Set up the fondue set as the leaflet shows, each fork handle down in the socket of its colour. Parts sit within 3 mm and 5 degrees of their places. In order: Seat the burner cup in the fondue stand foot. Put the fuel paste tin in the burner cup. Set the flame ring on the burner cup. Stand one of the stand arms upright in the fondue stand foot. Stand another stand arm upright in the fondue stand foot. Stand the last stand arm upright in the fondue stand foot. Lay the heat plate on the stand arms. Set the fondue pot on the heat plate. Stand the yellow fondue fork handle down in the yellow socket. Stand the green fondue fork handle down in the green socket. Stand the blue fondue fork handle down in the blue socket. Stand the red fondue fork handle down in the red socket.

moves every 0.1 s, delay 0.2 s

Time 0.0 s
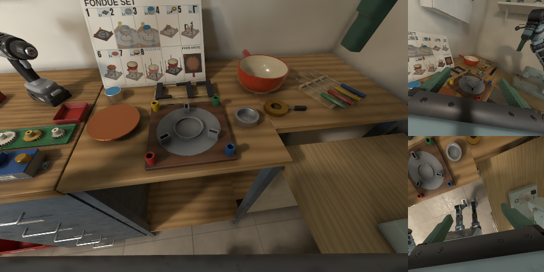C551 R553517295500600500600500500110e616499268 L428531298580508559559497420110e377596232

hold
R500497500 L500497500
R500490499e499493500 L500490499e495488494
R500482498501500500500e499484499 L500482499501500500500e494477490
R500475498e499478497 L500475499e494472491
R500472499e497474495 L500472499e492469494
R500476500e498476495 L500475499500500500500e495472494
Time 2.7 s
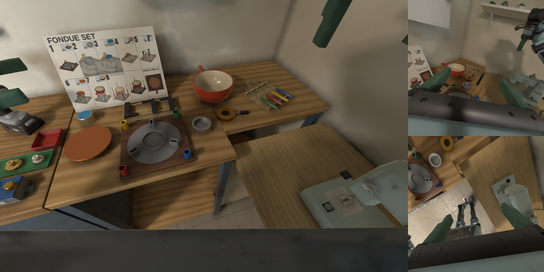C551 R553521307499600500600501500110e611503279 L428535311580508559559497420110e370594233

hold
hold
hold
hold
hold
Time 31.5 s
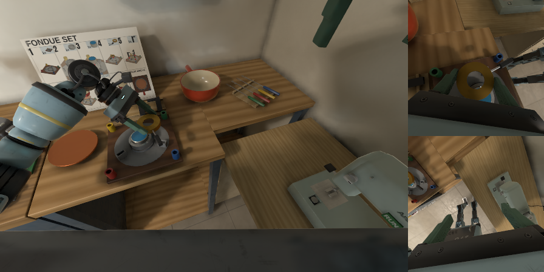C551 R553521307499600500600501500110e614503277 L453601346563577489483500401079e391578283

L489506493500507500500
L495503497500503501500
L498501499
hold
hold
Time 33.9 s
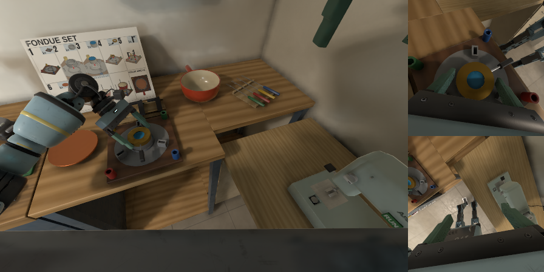C551 R553521307500600500600500500110e614503277 L445611341560577477465500406092e389580280

L494479504500493500500
L496482504500488499500
L497486504500485499500e491502490
L499489503500484499500
L500491503500484499500
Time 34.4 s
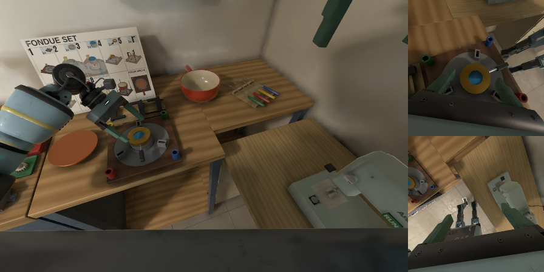C551 R553521307499600500600501500110e614503277 L442602342563577485477500403092e386577279

L500491503501484500500
L500490503501483500500
L500490503500483499500
L500491502500484499500
L501491503501484499500
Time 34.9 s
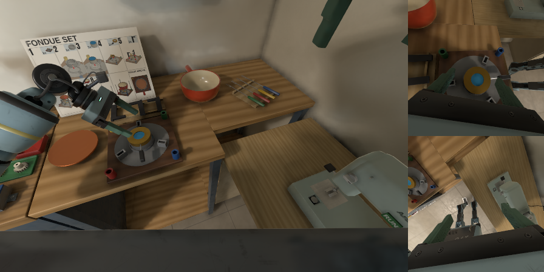C551 R553521307499600500600501500110e614503277 L442597344564576506509501400092e380578273

L501492502501485499500
L500493501500487499500
L500494502500491500500
L500496501500494500500
hold
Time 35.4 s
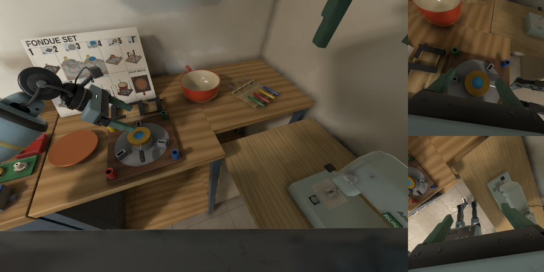C551 R553521307500600500600500500110e614503277 L442593345561575524536501407092e376577267

L500500500
hold
L500500500500500500500
B501500501
L500500500 B504500507
B512501519
B520503534
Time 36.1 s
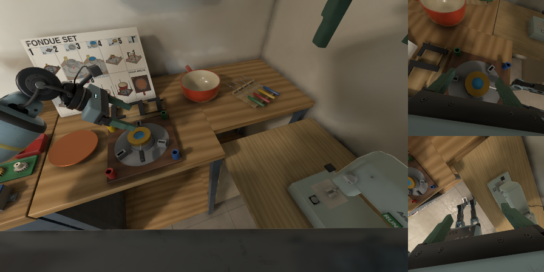C551 R553521307500600500600500500110e614503277 L442592345560575527540501408092e375577267

B528504546
B534505556
B539506564
B542506570
B544506572
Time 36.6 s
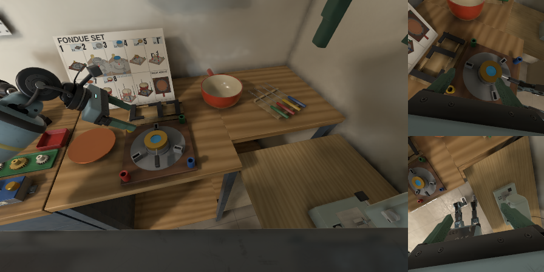C551 R553521307499600500600501500110e614503277 L442592345560575527540501408092e375577267

B543507571
B541507568
B537506562
B532504554
B525503543
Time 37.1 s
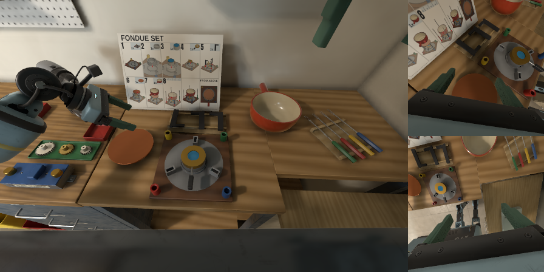C551 R553521307500600500600501500110e614503277 L442592345560575527540501408092e375577266

B518502530
B510501516
hold
hold
hold
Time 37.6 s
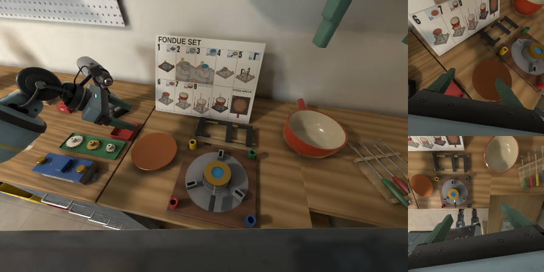C551 R553521307500600499600500500110e614503276 L443592345560575527540501408092e375577266

hold
hold
hold
hold
hold
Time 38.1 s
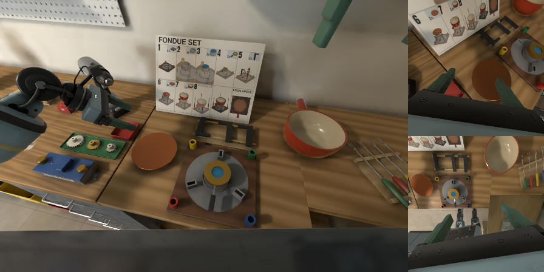C551 R553521307500600500600500500110e614503277 L443592345560575527540501408092e375577267

R501513494499501500492e507500493
R502528491497502500479e513505491
R502541495495503501500e513514497
R501548504495503501483e510522505
R500550514495503500500e505523510
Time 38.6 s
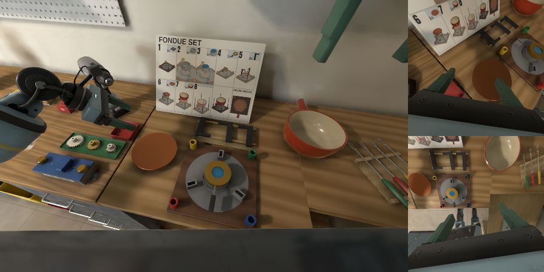C551 R553527305500600498600500499093e617504275 L443592345560575527540501408092e375577267

R499548522495504500487e500522513
R498546526494504501500e496519514
R498544528495503501488
R498542530496503501500
R497542532495504501491
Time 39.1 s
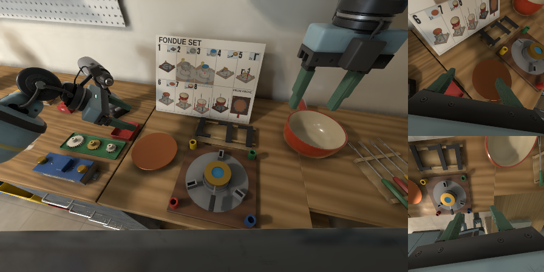C551 R553554313498599487600501492063e619515280 L443592345560575527540501408092e375577267

R497541533495504500500
R496540534495503500500
R496539535495503501500e478517519
R496539536496504501500
R496537536496504500500
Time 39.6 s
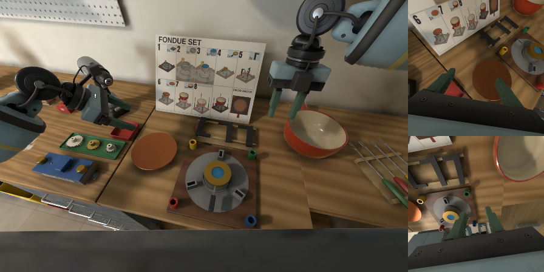C551 R552577331496597477599501486042e611527291 L442591345560575527540501408092e375577267

R495537536495503500497
R494533534496503501497
R494528531497503501500
R495521525497502500500
R496515518498501500500
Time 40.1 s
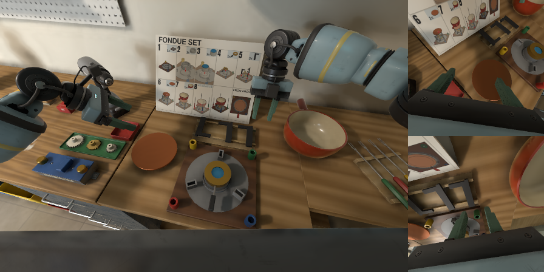C551 R549598350493595468598500479039e593539302 L443592345560575527540501408092e375577267

R497507510
R499502503
hold
hold
hold
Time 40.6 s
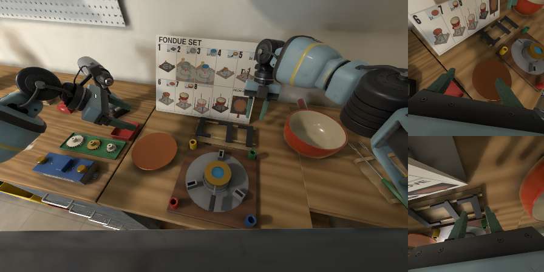C551 R548605358492593465597500477039e580545306 L443592345560575527540501408092e375577267

R498508497500501500500
R497518493
R497522492
R497520493
R497518493
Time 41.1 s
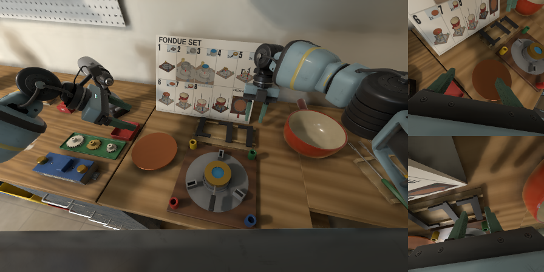C551 R547609357492594466597500476039e581546305 L443592345560575527540501408092e375577267

R498516493
R499515494
R499512496
R499507498
hold
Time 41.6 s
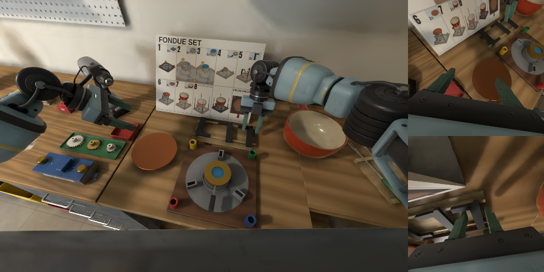C551 R546619353492594466597500476039e584551305 L442592345560575527540501408092e375577267

hold
R501500500500500500474
hold
R500500500
hold
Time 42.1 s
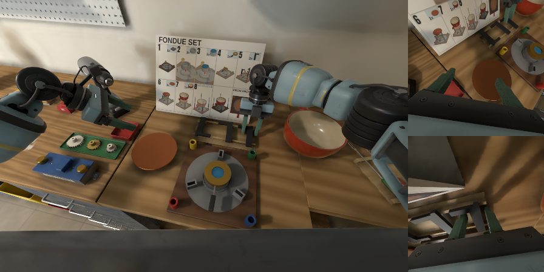C551 R546621353492594466597500476035e584552304 L442592345560575527540501408092e375577267

hold
hold
R499488499
R498477497500500501500
R491473488499500506500e517485496
R483476476497500512500e526490492
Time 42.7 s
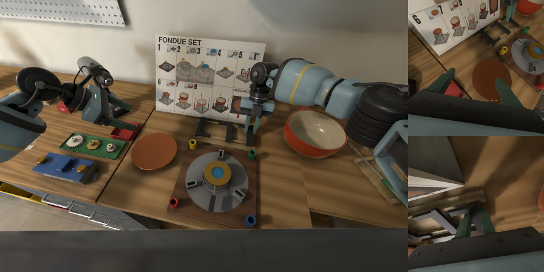C551 R545617352492594466597500476021e585551304 L442592345560575527540501408092e375577267

R477479468496501516500e531497489
R475482463495502518500e532503487
R474482461494503518500
R475480462493504517500
R476478463491505517500
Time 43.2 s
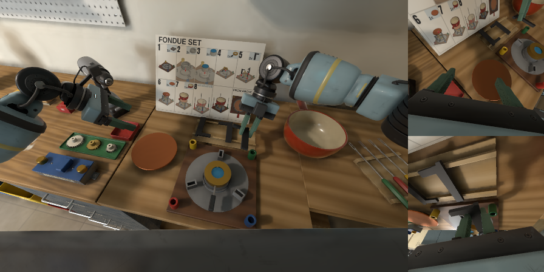C551 R535606337468586461594523473021e599547300 L442592345560575527540501408092e375577267

R477477465490506516500
R479476467489507515500
R480475468488507514500
R482475471488507513500e514505489
R484474475487508512500
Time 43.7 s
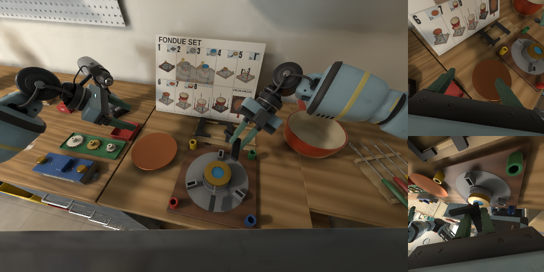C551 R522593317441565453580542458021e611552292 L442592345560575527540501408092e375577267

R485474478486508511500
R486474479486508510500
R488474482486508509500
R490475485485508509500
R492476488485508508500
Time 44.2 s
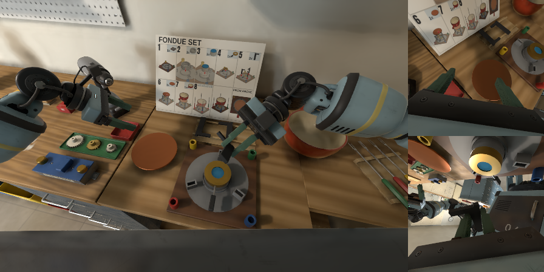C551 R514579304422539451563544436021e618555286 L442592345560575527540501408092e375577267

R493476490485507507500
R493477492484507506500e506502493
R494478494484507506500e506502493
R495478496484507506500e506504492
R496480497484507506500e506505492
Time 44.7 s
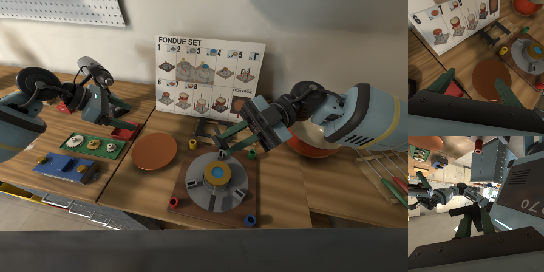C551 R509566299412514455547529416021e622558282 L442592345560575527540501408092e375577267

R497481499484507505500
R498483501483507504500
R498483503483506504500
R498485505483506504500
R499486506483506503500
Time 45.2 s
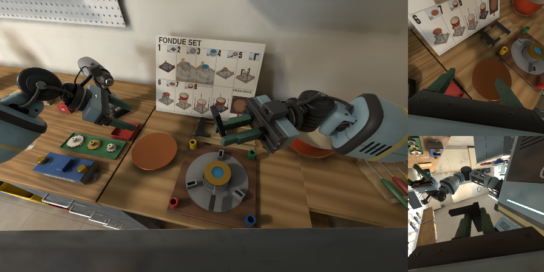C551 R507556298406493467533504406021e626561278 L442592346560575527540501408092e375577267

R500488506483506503500
R500489507483505503500
R501490509483505503500
R501492509482505502500
R501494510482505502500
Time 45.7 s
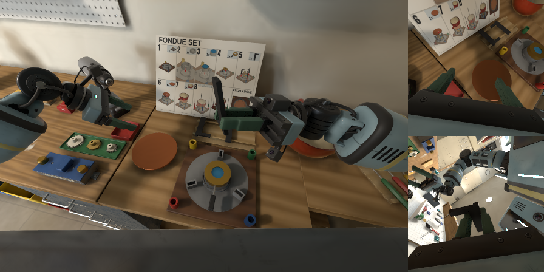C551 R507549302404479482523474406021e627563275 L442592346560575527540501408092e375577267

R502495511483505502500
R502496511483505502500
R502497511482504502500e503500497
R502499511482504501500
R502501512483504501500
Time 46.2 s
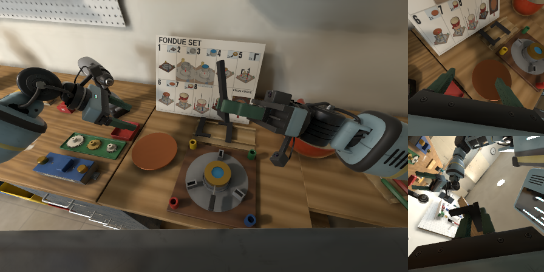C551 R508546308404472500516444419021e629566272 L442592346560575527540501408092e375577267

R503501512483504502500
R503503512482503502500
R503504511482503501500
R503506511482503501500
R503507511482503501500
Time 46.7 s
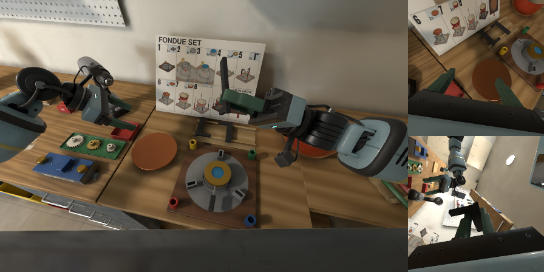C551 R510547314405473516513420442021e630566270 L442592345560575527540501408092e375577267

R503508511482503501500
R503509510482503501500
R503509510482503501500
R503510510482502501500
R503512509482502501500
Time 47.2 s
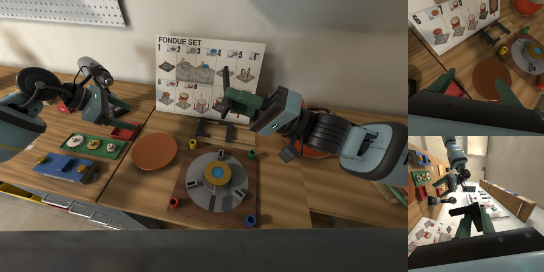C551 R511552320407480530512405473021e630568267 L442592345560575527540501408092e375577267

R503513508482502500500
R503513507482502500500
R503513506483502501500
R503515505482502501500
R503515505482502501500
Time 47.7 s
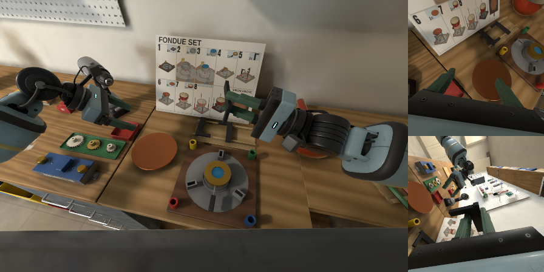C551 R513559325409491539513401507021e631568267 L442592345560575527540501408092e375577267

R502515505482502500500
R502515504482501500500
R502515503482501501500
R502516502482502501500
R502516502482501501500e500499500
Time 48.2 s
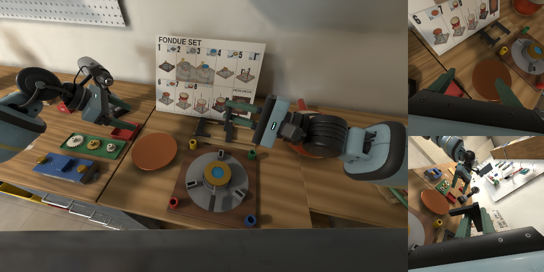C551 R514567327410505543514410540021e632567266 L443592345560575527540501408092e375577267

R502516501482501501500e500495502
R501516500482501501500e501493503
R501516499482501501500e500494503
R501515499482501501500e500494503
R501515499482500501500e499494504
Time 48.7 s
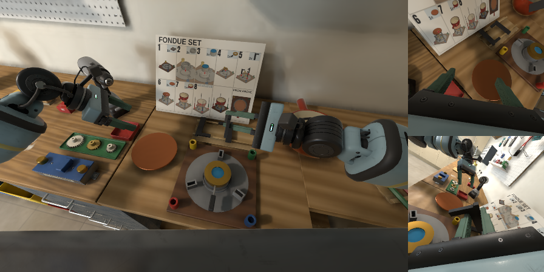C551 R515577327411518541517429569021e632565267 L443592345560575527540501408092e375577267

R500515498482500501500e499496504
R499514497482501501500
R499514498482501502500
R499514498482500502500
R499513498482500502500
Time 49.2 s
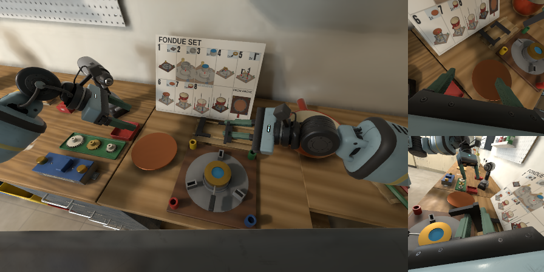C551 R515585326411530534520458589021e631563269 L443592345560575527540501408092e375577267

R499513498482500502500
R497512498483500502500
R497510499485500502500
R498507500489500502500
R499505500493500501500
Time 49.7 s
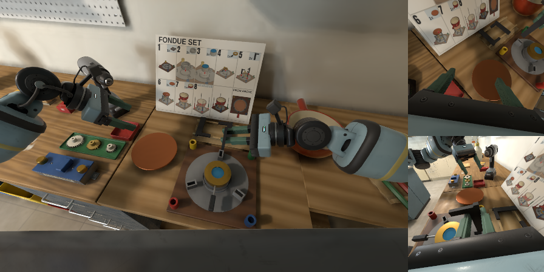C551 R514592325409536523521491597021e629566271 L442592345560575527540501408092e375577267

R499502500496500500500
R500500500
hold
hold
hold
R499504499500500501500
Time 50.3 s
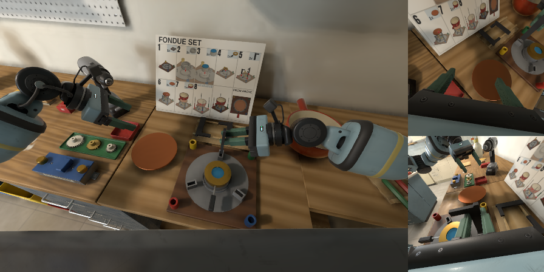C551 R514594325409537519521501598021e628567272 L442592345560575527540501408092e375577267

R498508499
R499508499
R500507500e500500500
R500509500
R500511500
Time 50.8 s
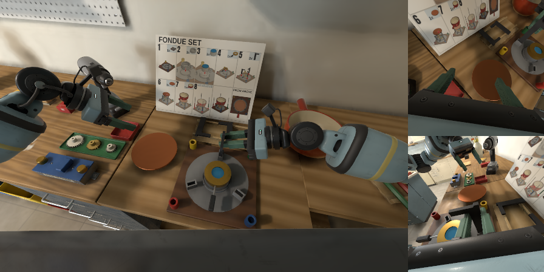C551 R513597325409536519521501598021e627569271 L442592345560575527540501408092e375577267

R499512500
R500509500
R500505499
hold
R500501500
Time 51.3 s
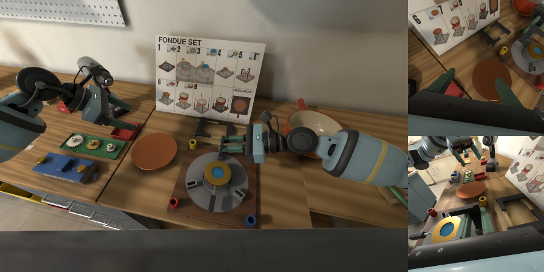C551 R513602325409536519521501598021e627572271 L442592345560575527540501408092e375577267

hold
R500501500500500500513
hold
hold
hold
hold
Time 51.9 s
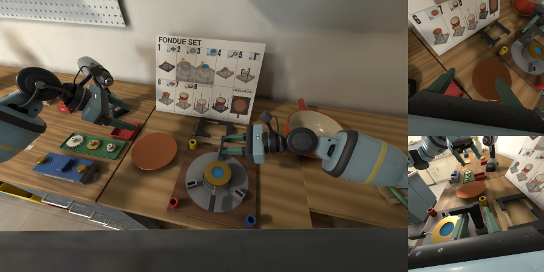C551 R513602325409536519521501598034e627572271 L442592345560575527540501408092e375577267

hold
R510496498 L491493499500496500500
R521493496499501499500 L482485498500491500500
R525496497495505497500 L473478496500487500500
R522502500491508495500 L467474495500484500500
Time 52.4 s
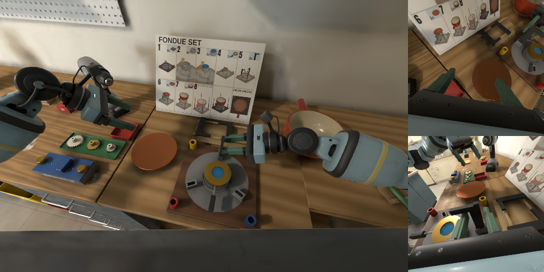C551 R515602324409536519521501598034e628572269 L441591345559575528542501409092e374576266

R516506505489510493500 L464472495501483499500
R512508509489511492500 L464472495501483499500
R509507512488511492500 L464471495500483500500
R507507513488511492503e495485513 L464471495500483500500
R505506515488512491500 L464472495500482500500
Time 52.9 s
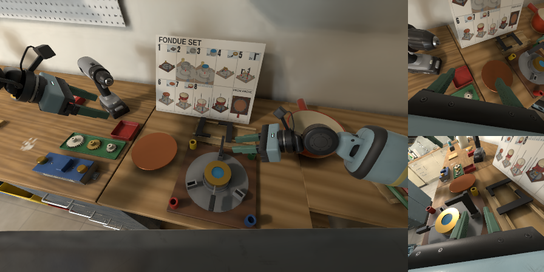C551 R526603326417549526536513592034e633563266 L423577343549575545567501426092e364567255

R504504516487512491500 L463472495500483500500
R503503515487512492500 L463471495500483500500
R502503514488512492500 L464472495500483499500
R502502514488511492500 L467474495501484500500
R501501514488511492500 L470477495501486500500
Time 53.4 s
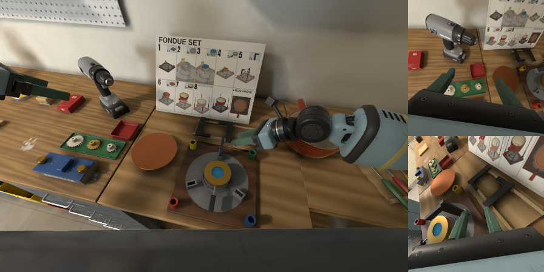C551 R529606334432568529558525577037e629557275 L403561340531575559588501452092e358555245

R501501515488512492500 L478483496500490500500
R501502514488512491503 L485489498500493500500
R500502514488511492500 L493495499
R500501513488511492500
R500500513488511492500
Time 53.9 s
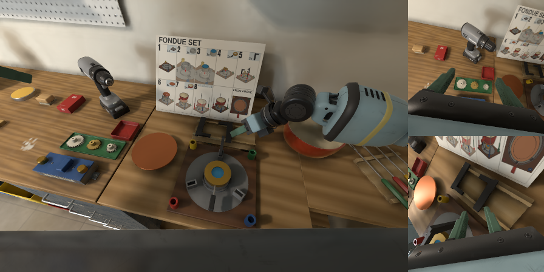C551 R530607342451584525578529555040e620553285 L389550338517574565596501473092e356549240

R500500513488511492500
R500500512488511492500
R500500512488512491500e473489517
R499499512488512491500
R499499512488511492500
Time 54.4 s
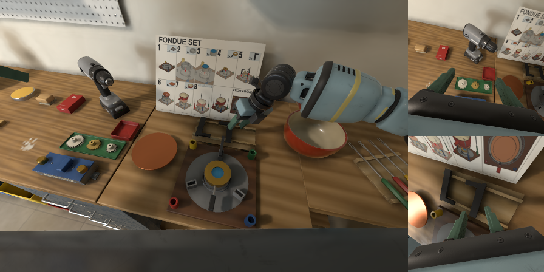C551 R530607349469594512592526530040e608550295 L388549338516574565597501474092e356549240

R499499512488511492500
R498498512489511492500
R498498512489511492500
R498498511488511492500
R498498510489511492500
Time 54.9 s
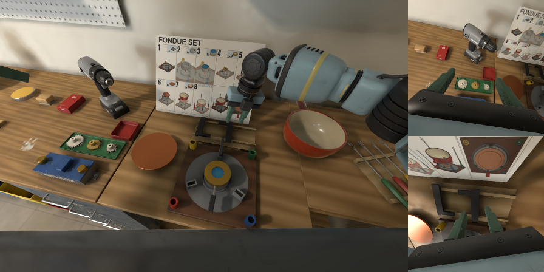C551 R529607356485599495599515504040e591546303 L388549338516574565597501474092e356549240

R498498509490510493500
R498499507493507495500
R499500504496504496500
R500500502498502498500 L500500500
hold
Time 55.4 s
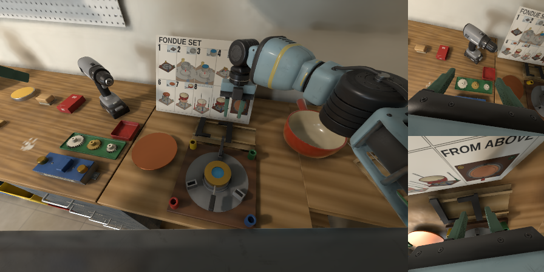C551 R528605361496597477599501484040e570546307 L388549338516574565597501474092e356549240

hold
hold
hold
R499509498
R499518495
R499522494500500499500
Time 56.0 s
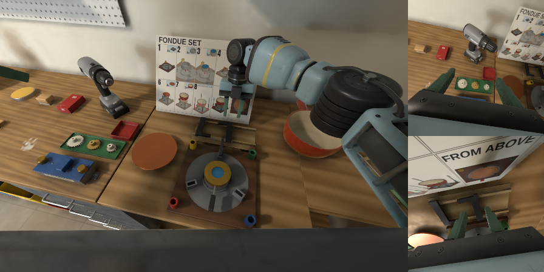C551 R528605361497597475598499482040e566546307 L388549338517574565597501474092e356549240

R499520495
R499518496
R500516496
R500515496e503504500
R499513497
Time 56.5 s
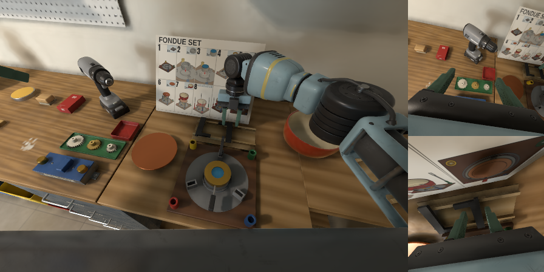C551 R527616359498597475598498482040e568551307 L388549338517574565597501474092e356549240

R499507499
hold
hold
R500500499500500500473
hold
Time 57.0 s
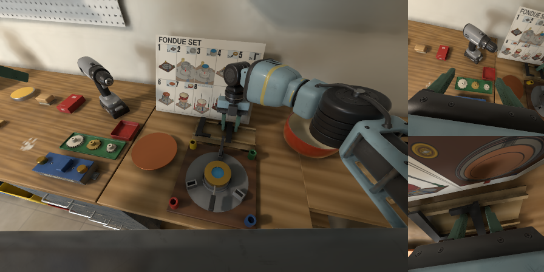C551 R527621357498597475598498482040e569553307 L388549338517574565597501474092e356549240

hold
hold
hold
hold
R500489500
R501476500501500501500
